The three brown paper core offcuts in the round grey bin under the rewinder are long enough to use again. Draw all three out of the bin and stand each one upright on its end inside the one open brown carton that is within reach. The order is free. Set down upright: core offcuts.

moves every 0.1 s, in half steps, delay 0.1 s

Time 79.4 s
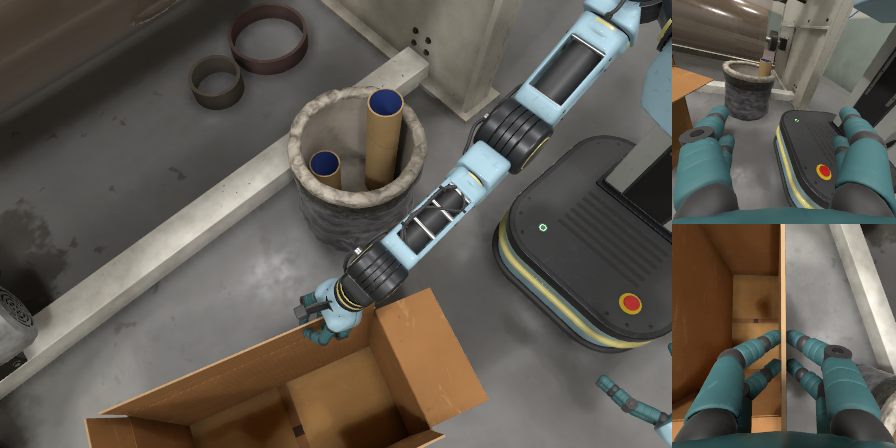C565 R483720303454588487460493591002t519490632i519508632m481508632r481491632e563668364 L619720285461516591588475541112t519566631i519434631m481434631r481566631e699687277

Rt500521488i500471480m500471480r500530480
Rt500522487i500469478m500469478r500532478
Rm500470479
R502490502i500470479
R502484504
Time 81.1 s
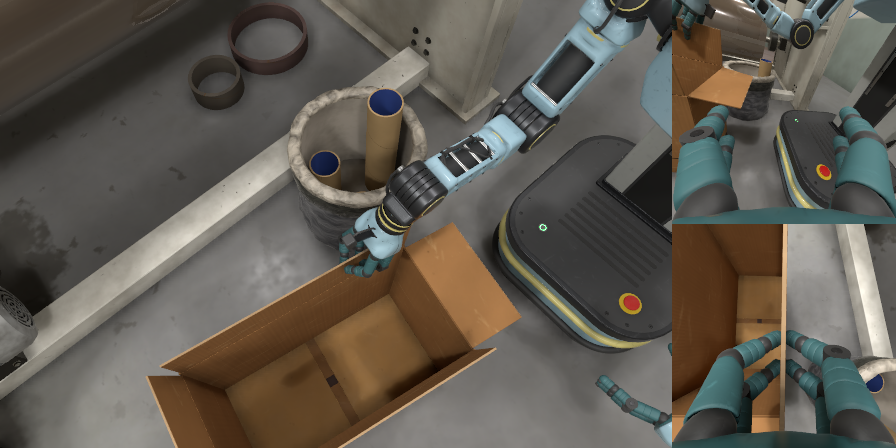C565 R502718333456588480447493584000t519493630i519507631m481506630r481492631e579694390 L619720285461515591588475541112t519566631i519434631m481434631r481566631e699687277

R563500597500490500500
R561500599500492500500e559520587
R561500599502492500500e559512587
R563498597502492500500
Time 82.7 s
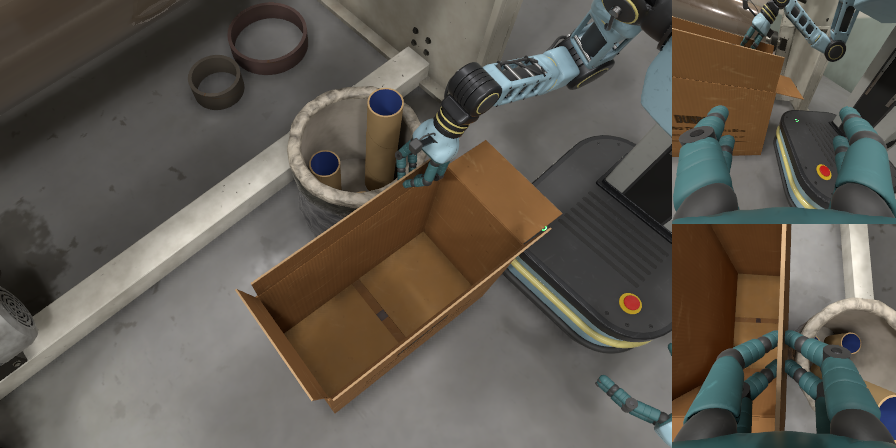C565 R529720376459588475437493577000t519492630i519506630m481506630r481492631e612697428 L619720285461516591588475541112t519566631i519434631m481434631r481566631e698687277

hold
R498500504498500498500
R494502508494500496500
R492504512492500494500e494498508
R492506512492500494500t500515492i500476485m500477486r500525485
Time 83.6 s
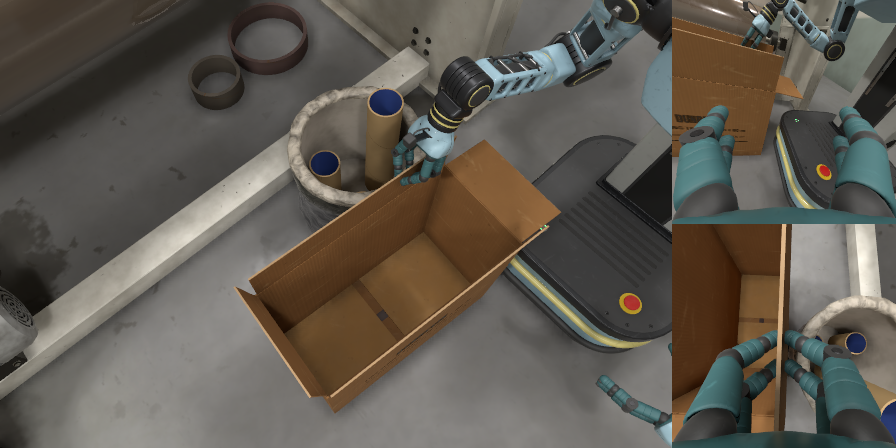C565 R527720378462588471437498577001t519491631i519508631m481507630r481490631e612697429 L619721285461516591588475541112t519566631i519434631m481434631r481566631e698687277

Rt500487500i500514500m500514500r500488500
R500500500t500488500r500488499
Rt500493500i500509500r500492500
Rm500504500r500497500
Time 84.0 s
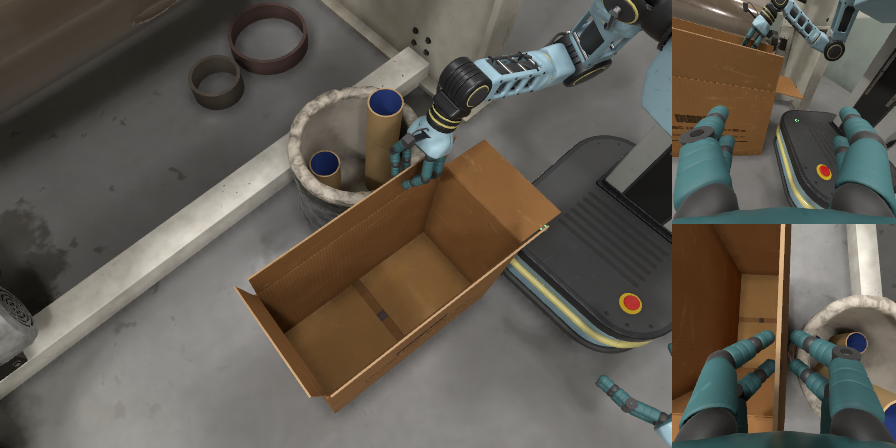C565 R527721378462588471436498577020t519480631i519517631m481517631r481482631e612697429 L619720285461516591588475541112t519566631i519434631m481434631r481566631e698687277

hold
R500494500t500494500i500507500m500507500r500493500
R494462498t500482500i500519500m500519500r500482500
R486426496t500470500i500530500m500530500r500470500
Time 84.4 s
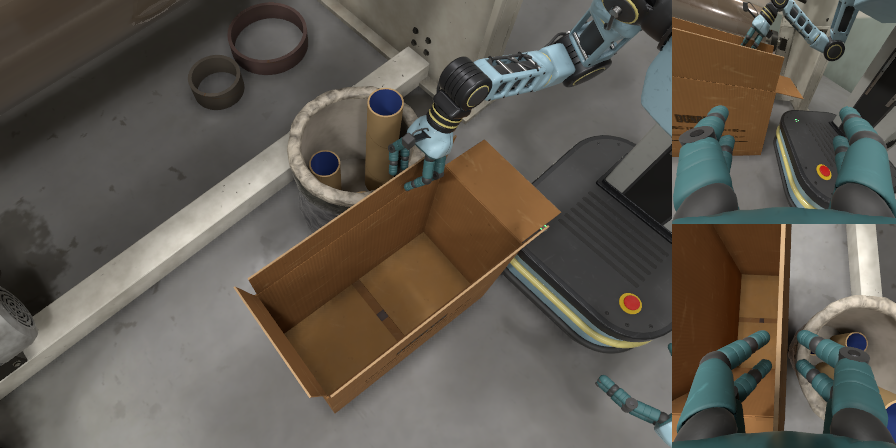C565 R527721378462588471437498577031t519476631i519523631m481523631r481476631e611697429 L619720285461516591588475541112t519566631i519434631m481434631r481566631e698687277

R468400504496498500500t500470500i500531500m500531500r500470500
R452394521492498500500
R439412555486496498500r500488499
R435438587482494498500
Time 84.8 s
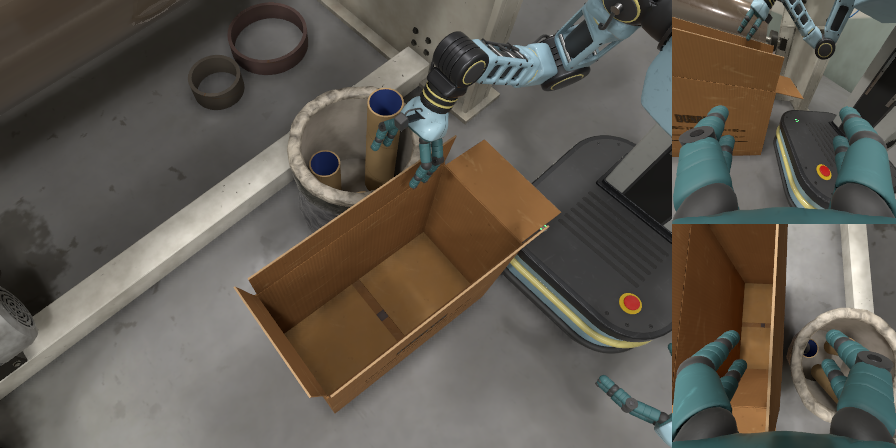C565 R522706379463587468436500577093t519444631i519554631m481554631r481446632e602697427 L619720285461516591588475541112t519566631i519434631m481434631r481566631e698687277

R446464615478496500500
R460480631478498504500
R482496638482504508500
R502510642486510510500
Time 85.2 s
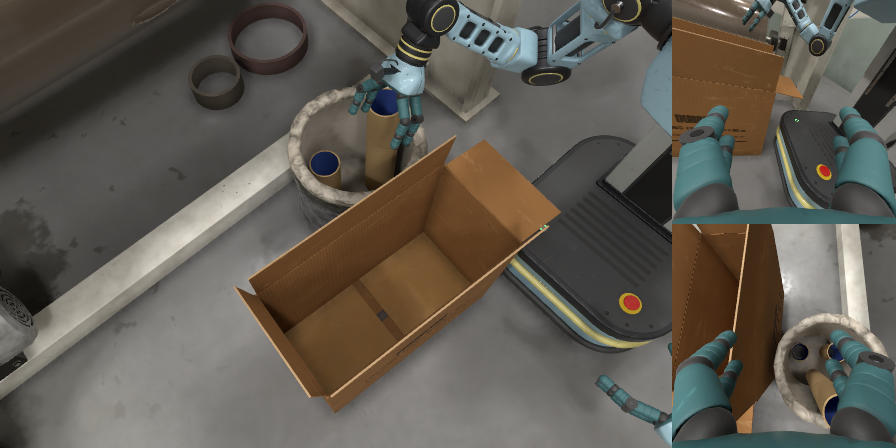C565 R513700396464583457434510574097t519443631i519557631m481557631r481443631e595696428 L619720285461516591588475541112t519566631i519434631m481434631r481566631e699687277

R524524640492516512500
R538536633496520514500
R552550625500524516500
R558562617504528514500
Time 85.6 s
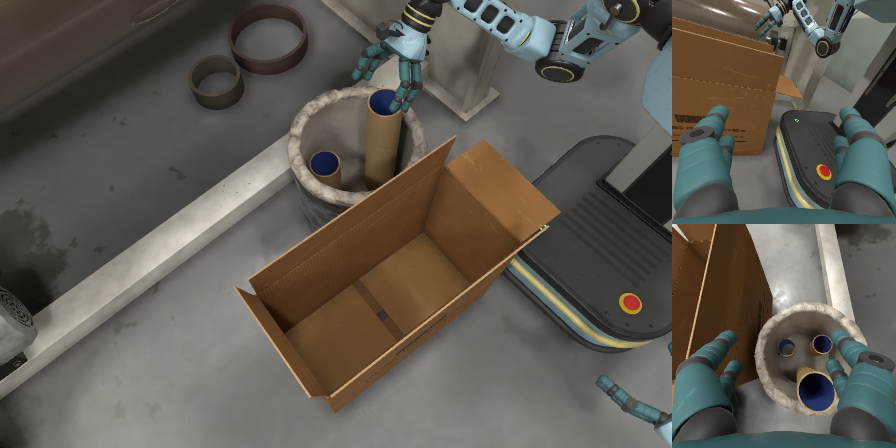C565 R515703418455577455439510579097t519443631i519557631m481557631r481443631e604696431 L619720285461516591588475541112t519566631i519434631m481434631r481566631e699687277

R558578605508528512500
R553592591510528510500
R539606567510524508500
R525606544508518506500
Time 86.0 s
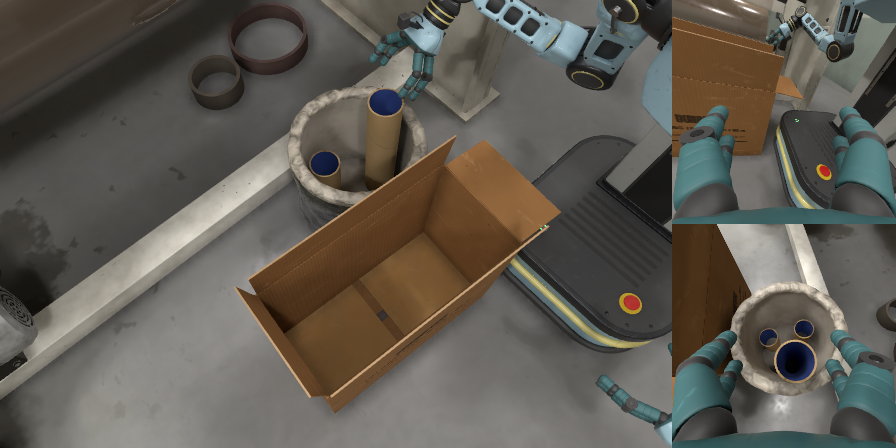C565 R523715435444575465451504587097t519443631i519557631m481557631r481443631e620696426 L619720285461516591588475541112t519566631i519434631m481434631r481566631e698687277

R512580524506510502500
R506546510
hold
hold
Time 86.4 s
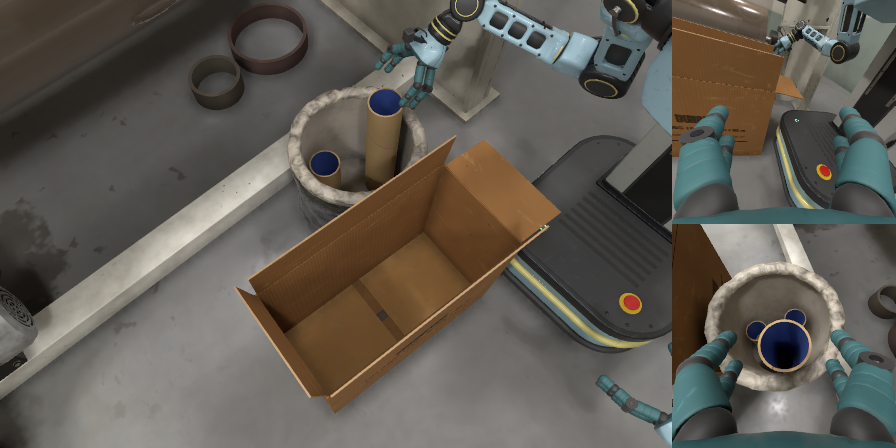C565 R525727439440575470456501590097t519443631i519557631m481557631r481443631e625696421 L619720285461516591588475541112t519566631i519434631m481434631r481566631e698687277

hold
hold
R492528498t500502501i500496501m500496501r500504501
R484556494t500507501i500489502m500489502r500511502
R478580490t500503501i500496501m500496501r500504501
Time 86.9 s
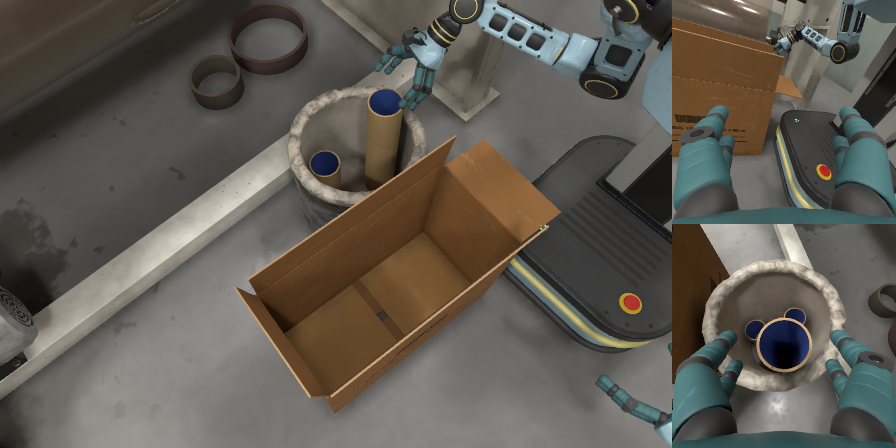C565 R525730439440575471456500590095t519444631i519555631m481556631r481444631e625696421 L619720285461516591588475541112t519566631i519434631m481434631r481566631e698687277

R476586490t500507500i500489501m500489501r500511501
R478576490t500500499i500499500m500499500r500501500
R484562492t500498499i500504499m500504499r500496499
R490538494
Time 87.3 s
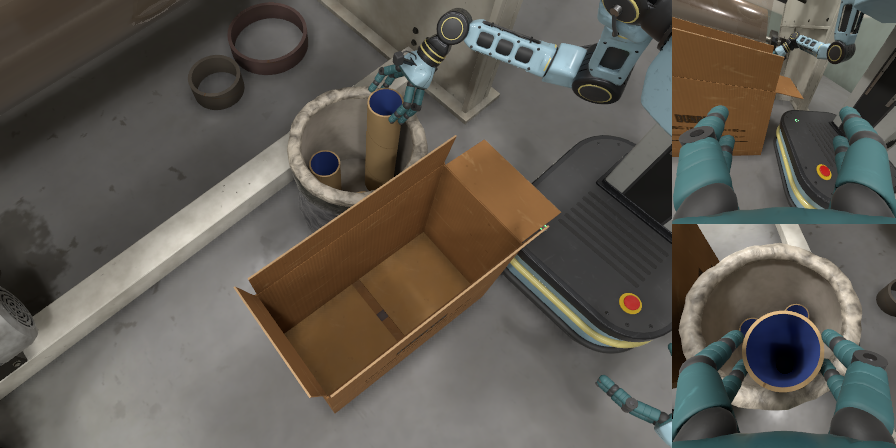C565 R521743438441575471456500590082t519449632i519547633m481548632r481452632e622698419 L619720285461516591588475541112t519566631i519434631m481434631r481566631e698687277

R496520498
hold
Rt500506500i500496500m500495500r500504500
Rt500512500i500489500m500489500r500511500
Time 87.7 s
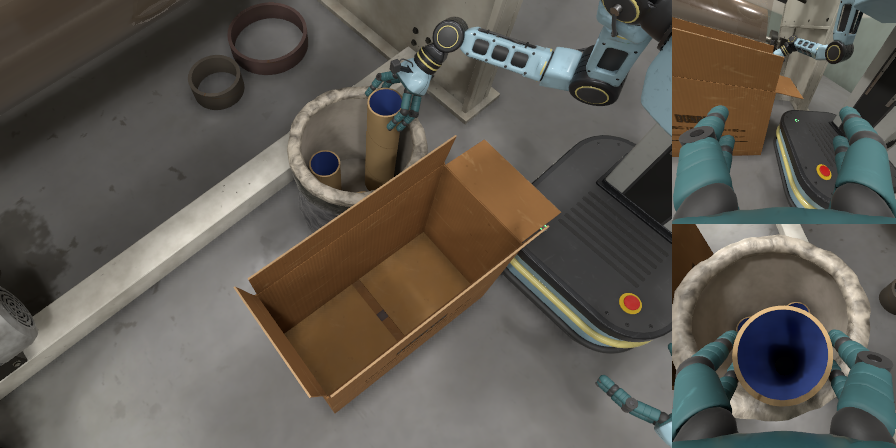C565 R520746437440575471456500590091t519446631i519553631m481554631r481446631e620698418 L619720285461516591588475541112t519566631i519434631m481434631r481566631e698687277

Rt500512500
Rt500507500i500490499m500489499r500511499
Rt500502500i500498500m500498500r500501500
Rt500507500i500491500m500490500r500509500
Rt500512500i500483500m500482500r500518500
Rt500514499i500480499m500479499r500520499
Rm500479499
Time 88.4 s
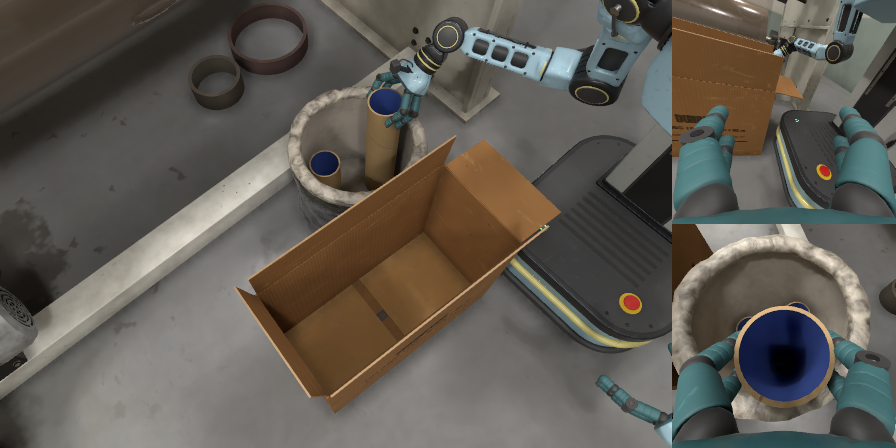C565 R520747437441575471456500590071t519457631i519544631m481545631r481456631e620698418 L619720285461516591588475541112t519566631i519434631m481434631r481566631e698687277

Rr500519499
Rt500512500
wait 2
R496470494
R490438488
R480402478500500502500
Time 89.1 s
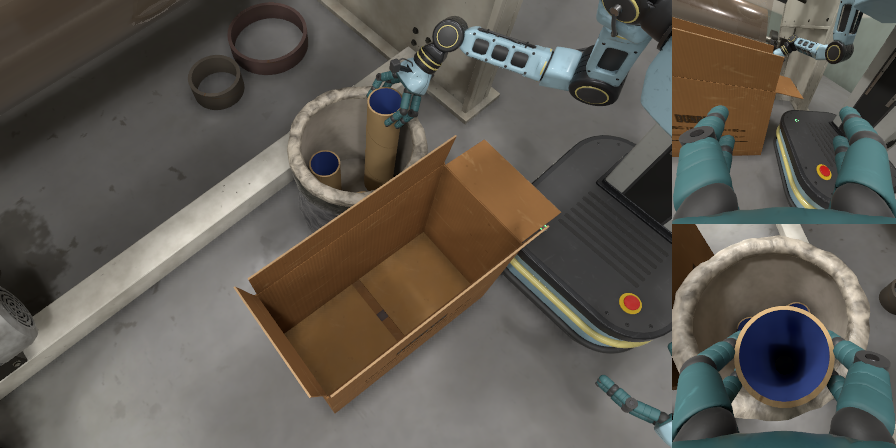C565 R519745437441575471456500590071t519457631i519544631m481545631r481456631e620698418 L619720285461516591588475541112t519566631i519434631m481434631r481566631e698687277

R472380470500502504500
R465368462498502504500
R463364459498502504500
R461364455496502506500
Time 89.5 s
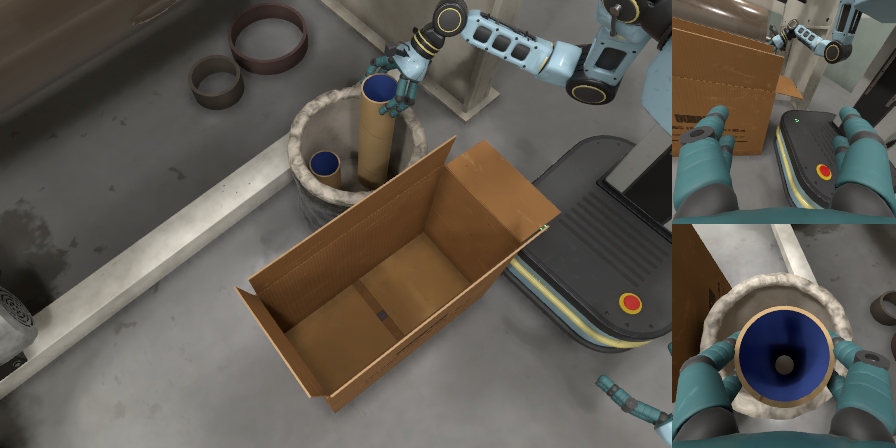C565 R515726432439574471457500590071t519457631i519544631m481545631r481456631e619698419 L619720285461516591588475541112t519566631i519434631m481434631r481566631e698687277

R461366455
R461368453496500506500
R461368453496500508500
R461370451496502508500
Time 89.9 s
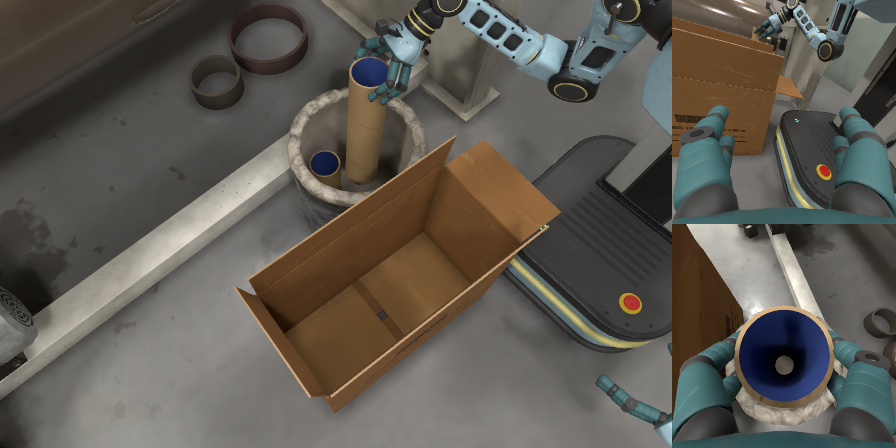C565 R508705424437572471458500591071t519457631i519544631m481545631r481456631e610699421 L619720285461516591588475541112t519566631i519434631m481434631r481566631e698687277

R461370449496502510500
R461368449496502512500
R463368449494500512500
R465368448494500514500
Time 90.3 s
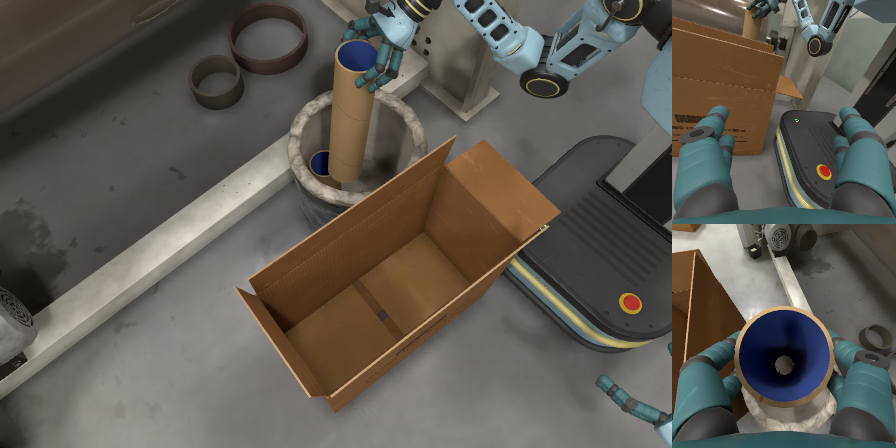C565 R502684416433568470459500591071t519457631i519544631m481545631r481456631e596698423 L619720285461516591588475541112t519566631i519434631m481434631r481566631e698687277

R469368446492500518500
R473370444490500520500
R477370440490498524500
R483374436488498528500
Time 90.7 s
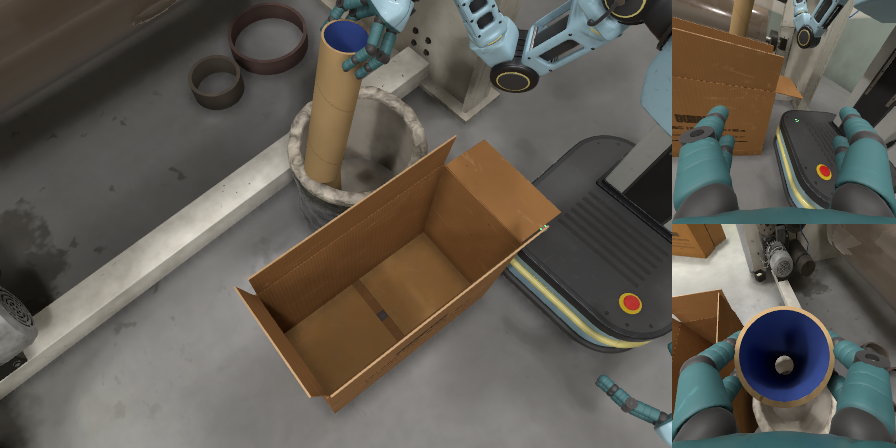C565 R497663407428561468459500591071t519457631i519544631m481545631r481456631e580694424 L619720285461516591588475541112t519566631i519434631m481434631r481566631e699687277

R491376428486496532500
R501382420484492534500
R507390410484488532500
R513400400484484530500
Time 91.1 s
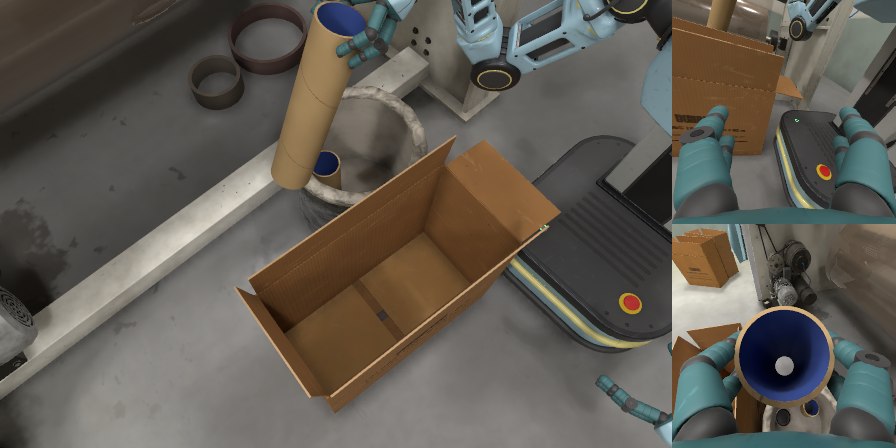C565 R495643394420546462457500590071t519457631i519544631m481545631r481456631e569689421 L619720285462516591588475541112t519566631i519434631m481434631r481566631e699687277

R516410392486480524500
R522420384488478518500
R526432378492474514500
R532448374494472508500
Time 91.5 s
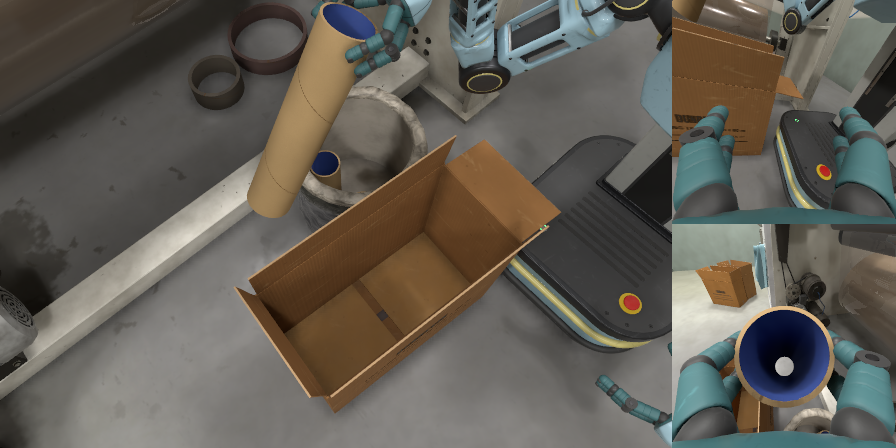C565 R498629377420534451448500586071t519457631i519544631m481545631r481456631e561684416 L619720285462516591588475541112t519566631i519434631m481434631r481566631e699687277

R536462371498470504500e463470465
R542482375502470498500e472476466
R542496387504470496500e480482468
R533504422502478496500
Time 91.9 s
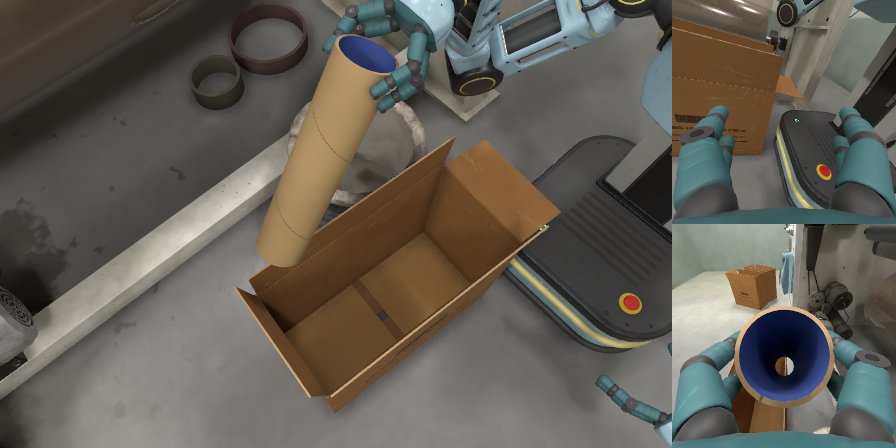C565 R504623356427533440436500577071t519457631i519544631m481545631r481456631e555679410 L619720285462516591588475541112t519566631i519434631m481434631r481566631e699687277

hold
hold
hold
hold
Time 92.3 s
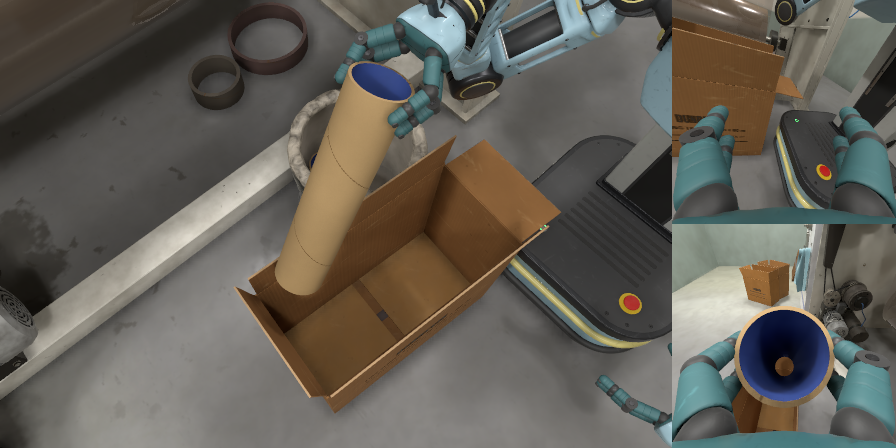C565 R507624348433535435430500572071t519457631i519544631m481545631r481456631e553677407 L619720285461516591588475541112t519566631i519434631m481434631r481566631e699687277

hold
R500530486502500498500
R496566470506500494500
R489600454510502490500
R485616450512502486500
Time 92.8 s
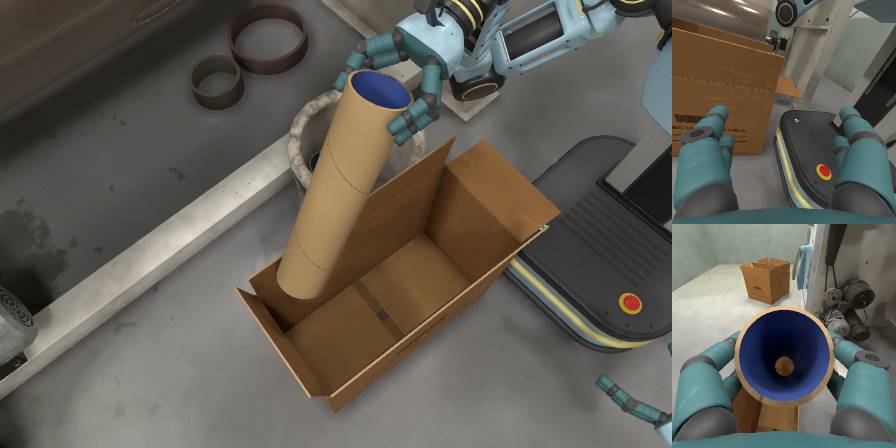C565 R506628346433537435430500572071t519457631i519544631m481545631r481456631e555679407 L619720285461516591588475541112t519566631i519434631m481434631r481566631e699687277

R483624448514504486500
R483626450514506486500
R481628452514508486500e534528504
R479628454512510486500e530524502
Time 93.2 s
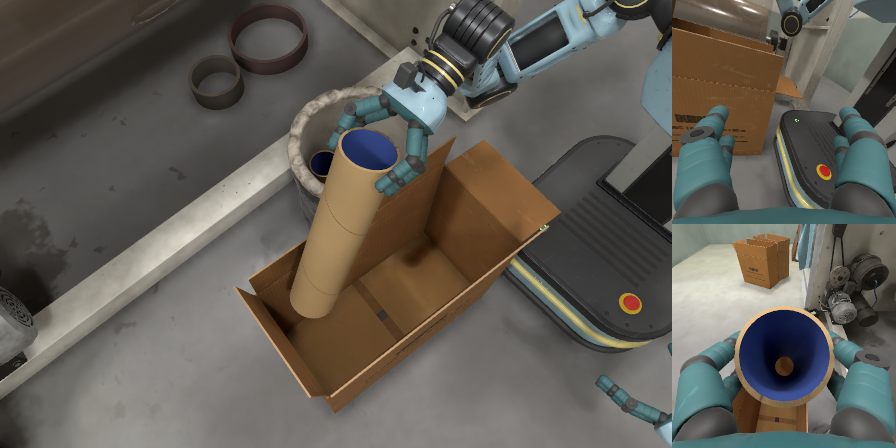C565 R504648338435547440432500573071t519457631i519544631m481545631r481456631e562686408 L619720285461516591588475541112t519566631i519434631m481434631r481566631e699687277

R475630456512510486500
R475630458510512488500
R473630462510512488500
R473630464510514488500
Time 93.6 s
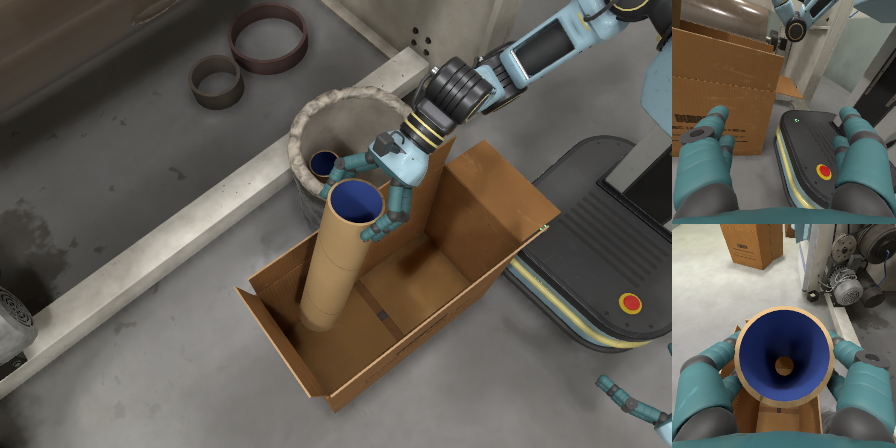C565 R500669331436556447436500577071t519457631i519544631m481545631r481456631e567689407 L619720285461516591588475541112t519566631i519434631m481434631r481566631e699687277

R472630466510514488500
R472632466508514488500e514508472
R470632468508514488500e510504468
R470632470508516488500e507500464
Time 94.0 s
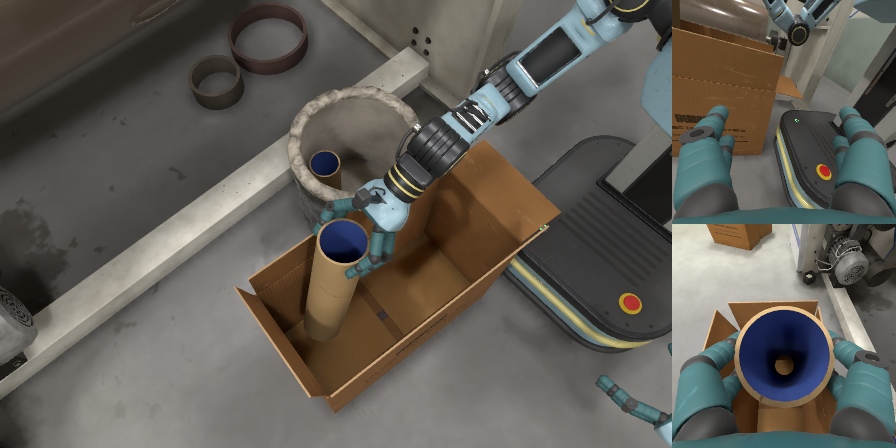C565 R495691325437563455442500582071t519457631i519544631m481545631r481456631e571692403 L619720285461516591588475541112t519566631i519434631m481434631r481566631e699687277

R470630472506516488500e505498458
R470630474506516490500e501496454
R470632478506516490500
R470630480504516492500
